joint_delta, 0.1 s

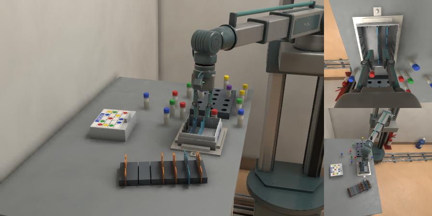R joints 30 93 143 157 3 -88 -29, 727 -386 97, 10 0 -99, -2 -100 0, 22. Torso joints 642. Base. Camera 1866 -237 635, -88 -22 -41, -24 97 0

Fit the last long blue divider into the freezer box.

R486511520520498477480500
